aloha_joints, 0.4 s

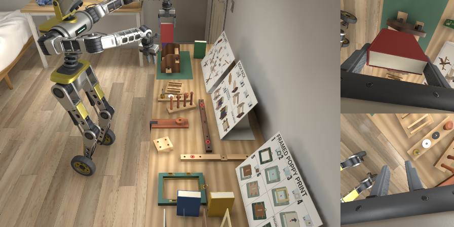R joints 101 6 -100 62 109 -75 -25, 535 40 266, 5 24 -97, 98 -18 0, 30. L joints 115 61 -115 61 101 -94 -74, 484 504 299, -1 1 -100, 95 31 0, 94. Torso joints 449. Base. Camera 1063 -1303 1068, -22 73 -65, 96 29 0
[2.014, 1.059, -2.003, 1.064, 1.766, -1.646, -1.294, 0.85, 1.759, 0.109, -1.739, 1.088, 1.910, -1.302, -0.444, 0.27, 0.449, 0.000, 0.000, 0.000]

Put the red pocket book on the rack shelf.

[1.944, 1.069, -1.986, 1.138, 1.762, -1.565, -1.236, 0.74, 1.759, 0.109, -1.739, 1.089, 1.910, -1.302, -0.442, 0.27, 0.449, 0.000, 0.000, 0.000]
